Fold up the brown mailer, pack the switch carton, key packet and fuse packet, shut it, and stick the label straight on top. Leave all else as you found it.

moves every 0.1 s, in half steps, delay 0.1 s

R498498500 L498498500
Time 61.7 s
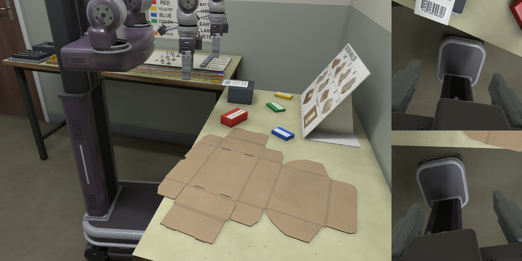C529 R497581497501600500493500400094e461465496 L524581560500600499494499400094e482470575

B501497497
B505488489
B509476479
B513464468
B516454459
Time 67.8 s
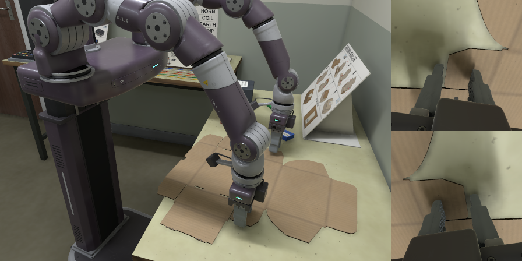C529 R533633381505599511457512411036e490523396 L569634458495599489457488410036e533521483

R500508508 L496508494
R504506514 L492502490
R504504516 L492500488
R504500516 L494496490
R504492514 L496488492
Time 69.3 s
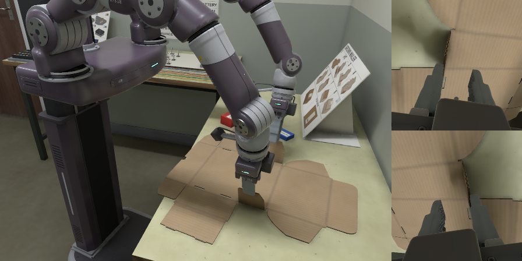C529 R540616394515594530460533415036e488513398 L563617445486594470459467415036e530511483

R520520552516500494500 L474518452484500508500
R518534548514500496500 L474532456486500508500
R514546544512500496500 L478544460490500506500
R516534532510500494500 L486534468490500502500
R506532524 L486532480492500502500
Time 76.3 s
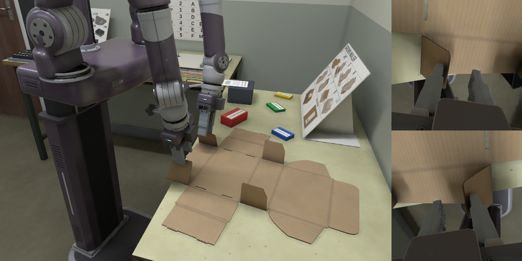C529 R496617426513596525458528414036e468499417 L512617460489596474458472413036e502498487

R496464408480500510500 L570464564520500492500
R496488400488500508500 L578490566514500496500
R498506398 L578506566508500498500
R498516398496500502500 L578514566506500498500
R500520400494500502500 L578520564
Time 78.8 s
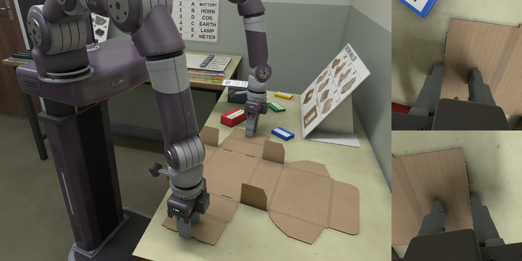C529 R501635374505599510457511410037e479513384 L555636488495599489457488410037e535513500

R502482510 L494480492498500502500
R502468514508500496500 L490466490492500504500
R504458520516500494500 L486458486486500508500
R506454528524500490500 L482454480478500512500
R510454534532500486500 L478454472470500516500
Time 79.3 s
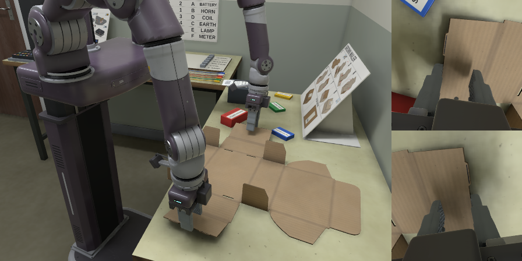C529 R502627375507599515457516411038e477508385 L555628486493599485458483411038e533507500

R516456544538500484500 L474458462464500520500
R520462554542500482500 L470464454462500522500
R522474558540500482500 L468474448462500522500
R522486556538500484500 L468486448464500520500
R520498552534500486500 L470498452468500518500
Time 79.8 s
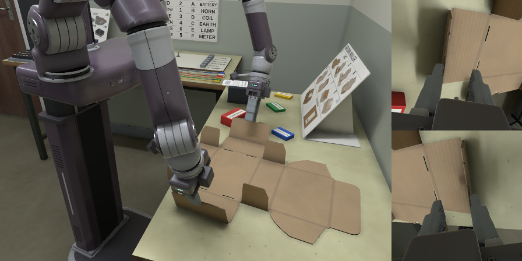C529 R507615385521588542463547420036e472504383 L551616476480588457462452421036e531503506

R518506548528500488500e502526492 L472506458474500514500e516530500
R514512542520500492500 L476512466482500512500
R512516530512500496500 L484512474488500508500
R500514506502500500500 L494512496498500500500
R488518486494500502511 L502518518506500494511
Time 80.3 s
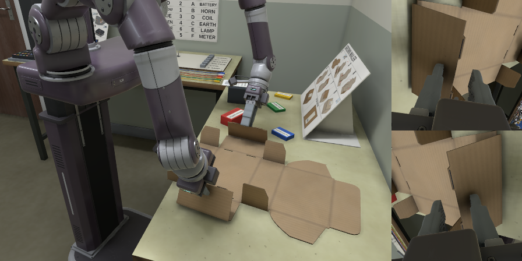C529 R512617394527578557466563430036e473510382 L546618467472578443467437430036e534509505

R484528478486500506500 L508528528514500492500
R486534478482500508520 L510534524518500492511
R492532486486500506500 L506532514512500494500
R498524496 L502524504
R500502504496500502500 L496502496504500498500
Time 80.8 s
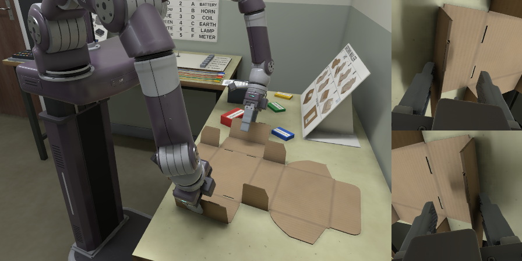C529 R509625389523585548464553423058e474513381 L548626472477585452464447424058e534512505

R502478510494500504500 L492480490508500496500
R506462518492500504500 L490462484508500496500
R510454526490500504500 L486454476508500496500
R516452538490500504500 L482452466510500496500
R520454546488500504500 L478454456512500494500
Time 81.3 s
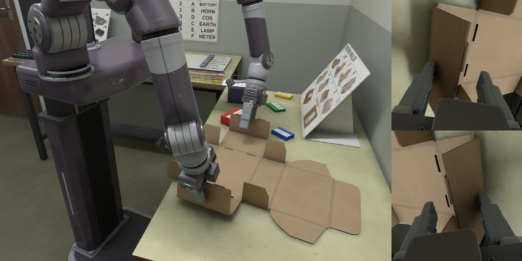C529 R511618394520589541461546420058e475506387 L546618468480589458462454420059e531505500

R524462554486500506500 L474462446512500494500
R526472560486498508500 L470472440514502492500
R528484562486498508500 L470484438516502492500
R526494558484500508500 L472492442514500492500
R522502548488500506500 L476500452512500494500
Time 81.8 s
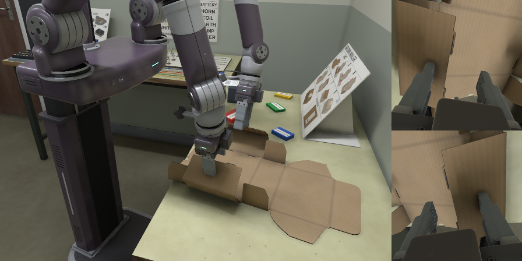C529 R517610407514594530460533415058e480495403 L540611454486594470459467415058e521494486

R516504538492500504500 L482504464508500496500
R508502522 L490504480
L496500494500500500500
hold
hold
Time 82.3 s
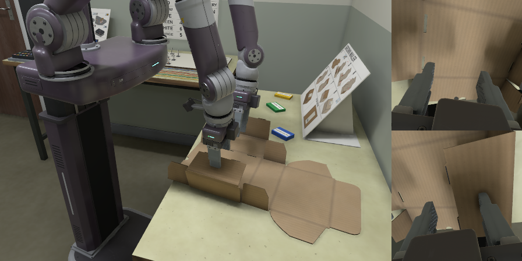C529 R521611415511597523458526413058e484494411 L536612446489597477459474413058e517493478

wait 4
L498500502
hold
hold
hold
L510468522498500500500
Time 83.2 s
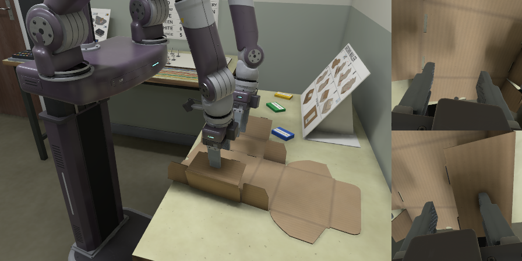C529 R521611415511597523458526413058e484494411 L536612447489597476459474413058e517493478

L524440544496500502500
L536444568494500504500
L540466584492500506500
L544486594488500506500
L544500596486500506500
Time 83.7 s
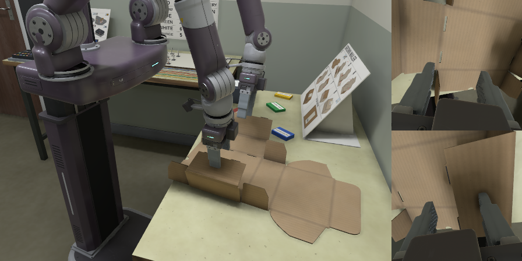C529 R521611415511597523458526413058e484494411 L543602460487595472459469414058e519486490

L542514594486500508500
L536530584486500508500
L520560548486500508500
L502586510488500506500
L488584480492500504500
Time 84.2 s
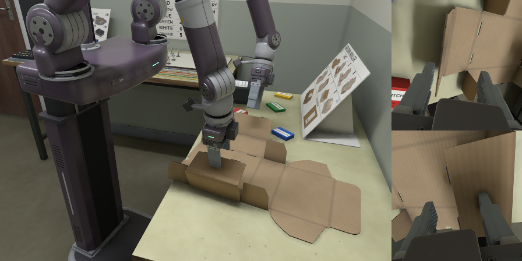C529 R521611415511597523458526413058e484494411 L553609481480589459462454420058e530497508

L482566466
L480534464498500498500
R498500500 L482506466
L484490470502500498500
L484484474504498498500
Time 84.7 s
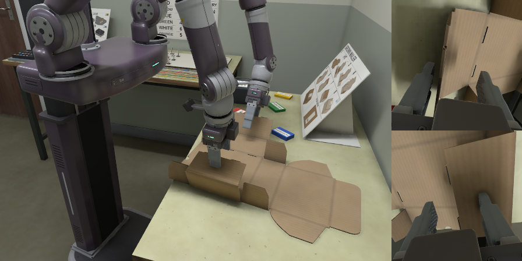C529 R521611415511597523458526413058e484494411 L550623473478586455462450422058e534509504

L486476474506500496500
L486470474506500496500
L482464466508500496500
L480464458508500496500
L476470450510500494500
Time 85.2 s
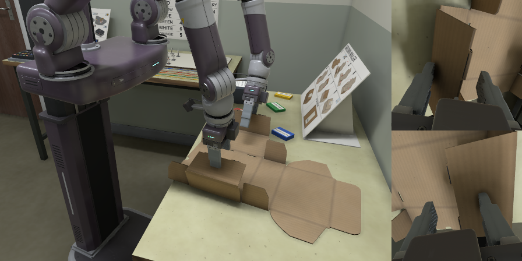C529 R521611415511597523458526413058e484494411 L546616466481590460462456419058e529501497

L474476446514500494500
L472484442516500492500
L472494442514500492500
L476500450512500494500
L482504464508500496500
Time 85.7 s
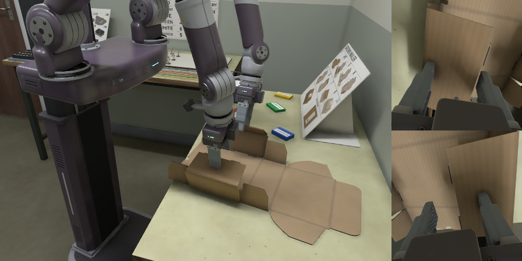C529 R521611415511597523458526413058e484494411 L539611451487595473459470414058e520493483

L490504480
hold
hold
hold
R498462488492500502500 L506462510506502496500
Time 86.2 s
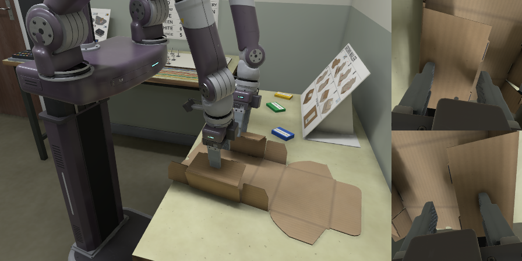C529 R521611415511597523458526413058e484494411 L537612446489597476459474413058e518494478

R496428472486498506496 L512430524514506492496
R494426454480484506500 L508426546516520492500
R498446440474466504500 L500444560514536494500
R516472448474446498500 L482470552508554500500
R536492464478430494500 L464494536504570506500
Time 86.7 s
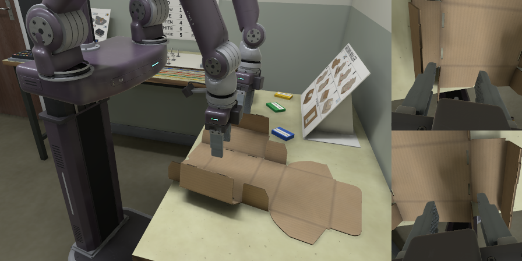C529 R520598406506599510469512406054e480484412 L538598455492599487445484418054e513482483

R544502472480424494500 L454504528500578508500
R546502472480422492496 L452504528500580508496
R544504474478422492500 L450502528498578508500
R544508476478422492500 L450508528498578508500
R544524476480424492500 L452524530498578508500
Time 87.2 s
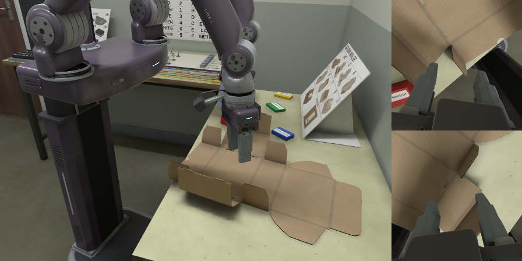C529 R531598397510599496536493407050e483487412 L528598463480598497406480472050e511480483

R546540476480424490500 L456540528498576508500
R544552476482428490500 L458550524498572506500
R538552480484436492497 L462552522498564506497
R522532488488462494500 L476532514500538504500
R506508496494486496500
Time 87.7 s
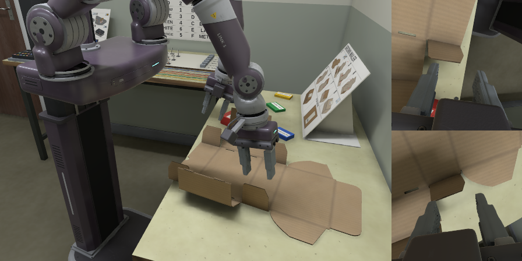C529 R542607392520597490582478447050e490499410 L517608470476597509409475533048e512487478

L496498504
hold
hold
hold
hold
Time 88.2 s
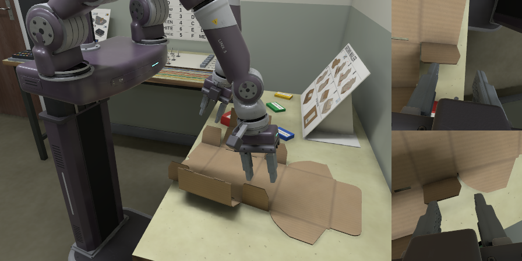C529 R544610391523597488587474458047e490500410 L515611471476596511413474542047e512488477

hold
R502512502 L496514500
R506526504 L496530500
R504528502 L498530500
R500520502 L500522498
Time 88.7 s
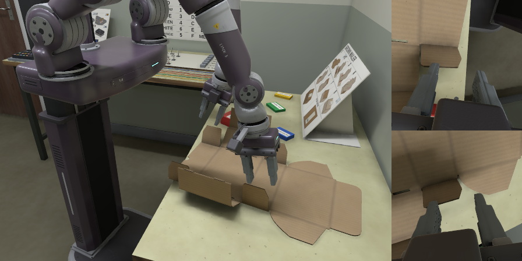C529 R545613391523597489587474458047e491503410 L515614471476596512413474542047e514491476

R498514502 L498514498
R496512504 L498512498
R488512506498500496500 L506510494502502504500
R480508510496500494500 L516506492504502510500
R474508512496500492500 L524506488504500510500
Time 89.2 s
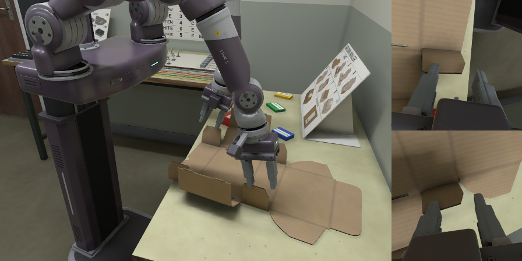C529 R545615391525596488586472458046e492505410 L515617470476596512413473542046e515494475

R470510516498500494500 L524508490504500510500
R466514518500500496500 L526512488
R466516516500500498500 L524514488502500504500
R474518510 L514514492502500504500
hold
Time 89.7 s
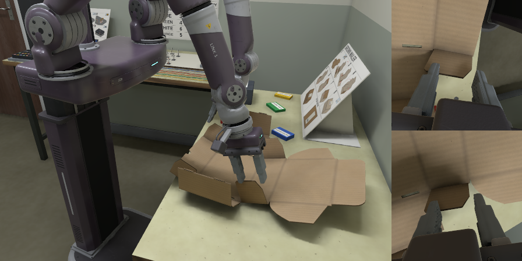C529 R539614395532594485584465459046e486502413 L522616467470594514415467542046e518497474

hold
hold
L496512504
hold
R500496502
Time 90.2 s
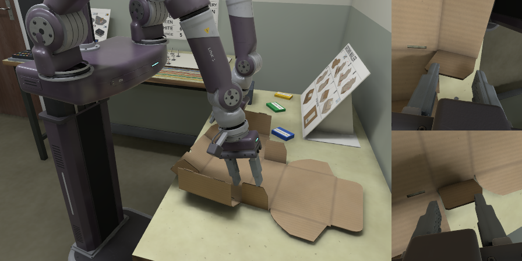C529 R538617395531594485584466459047e485504413 L523616466470594515415466541046e518498474

hold
R500498502
hold
hold
R500484500
R504472498
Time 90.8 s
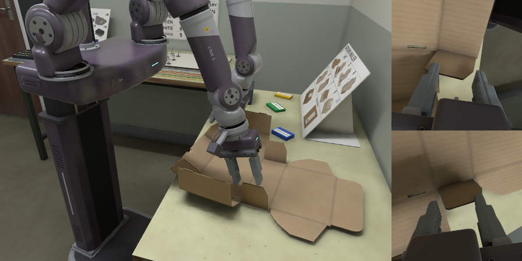C529 R538616395531594485584466459047e485503413 L523616466470594515415466541046e518498474

R520476490500500504500
R536490484504502510500
R542498480506502512500
R536502486504500510500
R518508494502498504500
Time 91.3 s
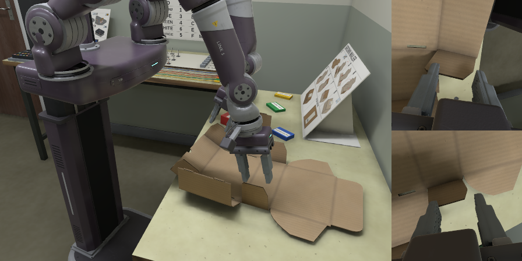C529 R544612392525596488586472457047e491501410 L523616466470594515415466541046e518498474

R504514500
R498516502500500498500
R500514502
R498512502
R496514502
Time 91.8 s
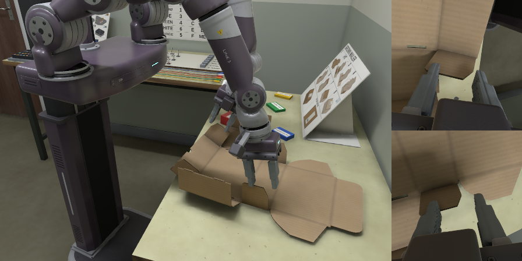C529 R546615391523597489587474457046e493504410 L523616466470594515415466542046e518498474

hold
hold
R490512504498500498500
R484510506498500496500
R480510508498500496500
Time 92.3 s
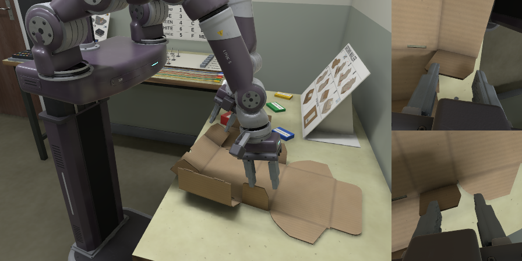C529 R546615391524596488586473458046e493504410 L523616466470594515415466541046e519498474

R478510510498500494500
R474512512498500494500
R472514514498502496500
R468516516
R466520516500500500500
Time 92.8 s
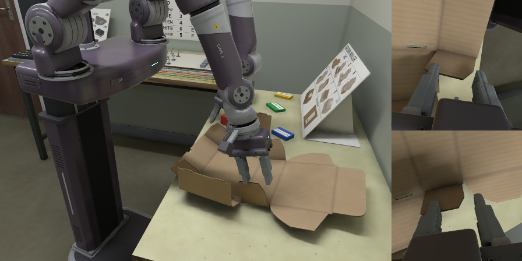C529 R542614393530594485584466458046e490502412 L523616466470594515415466541046e519498474

hold
R486522506
R502504500500500498500
hold
hold
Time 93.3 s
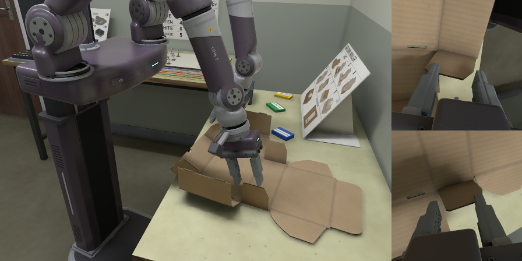C529 R538617395530594485585466458047e486503413 L523616466470594515415466541046e518498474

R500484502
R502474500
R506480498504500506500
R506496494506500514500
R506506494506500516500
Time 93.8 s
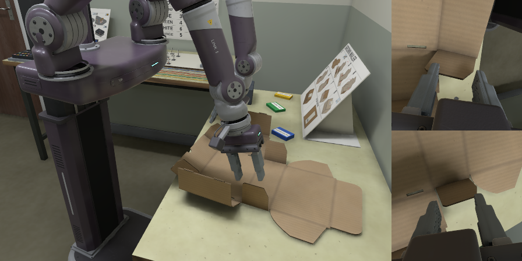C529 R539613395529595486585467458047e488499413 L523616466470594515415467542047e518498474

R508504496508500516500
R508502500508500516500
R508502500508500516500
R512504496510500522500
R520506492518500536500
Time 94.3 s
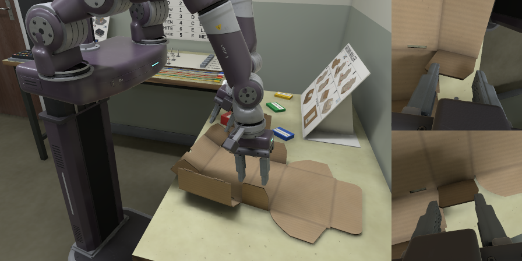C529 R540614394515599492588483456047e493502410 L523616466470594515415466541047e518498474

R522510492522500540500
R512514496514500526500
R502518500
R498516502500500502500
R498512502
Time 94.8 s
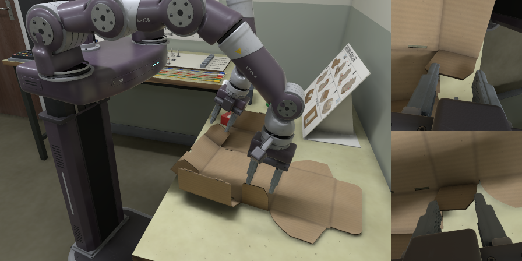C529 R544617393489599505589512456047e498519407 L523616466470594515415466541047e518498474

R498510500
R494512502
R490510504
R486510508498500496505
R482508508494500486500
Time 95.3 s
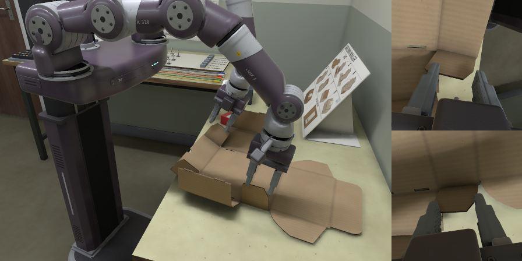C529 R544618393489599505589512456047e498519406 L523616466470594515415466541046e518498474

R476506510488502478500
R472506512486502472500
R470508512484500468500
R468510508482500468500
R472512512486500472500
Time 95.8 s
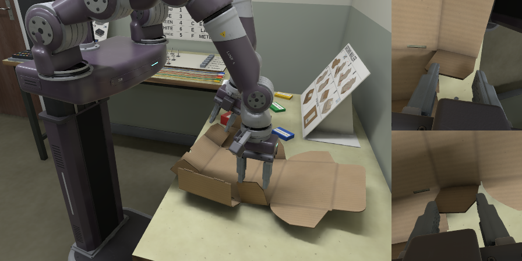C529 R540616395510599495589488456051e494504409 L523616466470594515415467542047e519498474

R484514514496500484500
hold
R498508502500500498500
hold
hold
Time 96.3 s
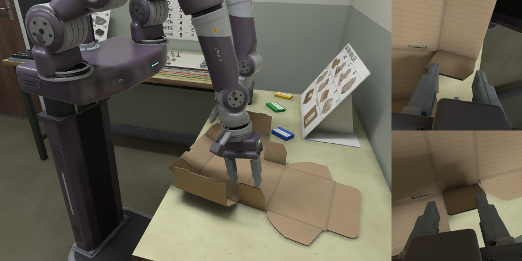C529 R536618396523597489587474457052e492501412 L523616466470594515415466541046e518498474

hold
hold
hold
R500486502
R502476498500500502505
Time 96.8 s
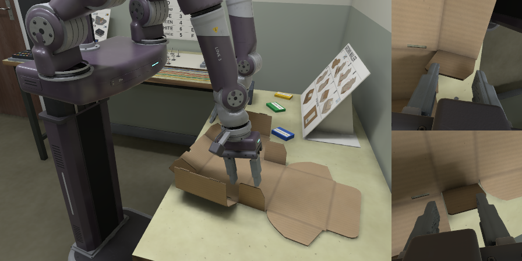C529 R536618397523597489587474457052e492501412 L523616466470594515415466541046e518498474

R510484488506502514500
R518500484512504526508
R526508486518504532500
R528506484518504534500
R516508488514502522500
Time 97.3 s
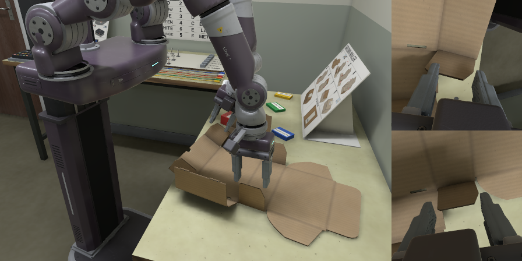C529 R540615394507600496588492454062e494504409 L523616466470594515415466541046e518498474

R504512496506500508500
R498516500
R498516502
R496516502
R496518502
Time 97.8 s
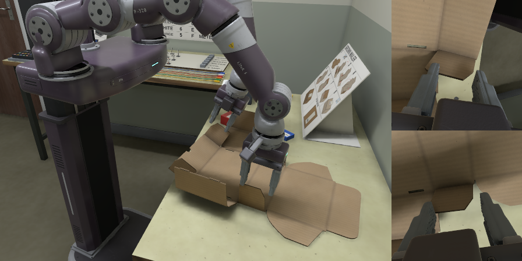C529 R542617392497600502588503453061e497513406 L523616466470594515415466542047e518498474

R492518502
R490518504
R486518506
R484518510
R482518510
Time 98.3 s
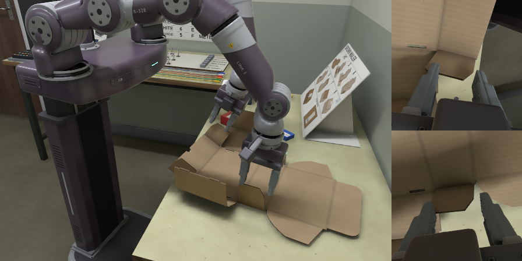C529 R542617392497600502588504453061e497513406 L523616466470594515415466541046e519498474

R480518510
R484520508
hold
hold
hold
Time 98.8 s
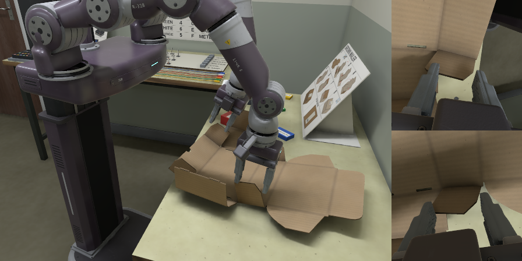C529 R539617394496600502588504453061e496511407 L523616466470594515415467542047e519498474

R490520504496500494500
R484518508492500488500
R480518510488500480500
R478518510486502474500
R480520508488502474500
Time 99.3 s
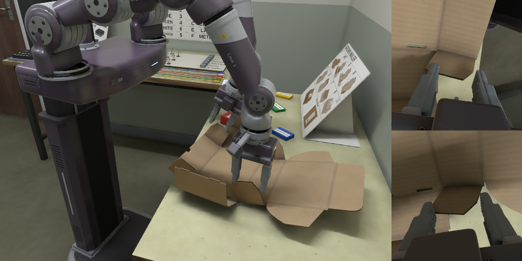C529 R537617395504600497588495453061e495506408 L523616466470594515415467542047e519498474

R482520504488500476500
R486520506488500478500 L500514500
R492522512492500480500 L504514496502502502500
R496522512496498484500 L510516492502504504500
R498520506496500484500e446534520 L512516492502506504500e508518494
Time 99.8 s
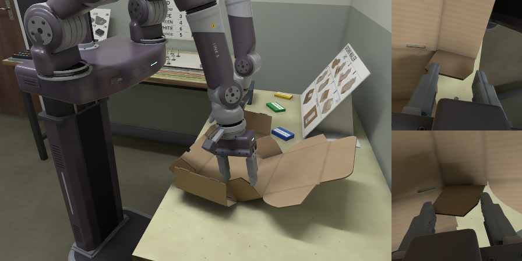C529 R532617397523596486585473455062e490500412 L523616466470594515416467542046e519498474

R492516506496500490500 L516520490502504504500e514520488
R484512512500500498500 L518522490
R482506514504500506500 L522522488500500500500
R474502516508500514496 L528514486494500492491
R478500514510500516500 L526512486490500484500
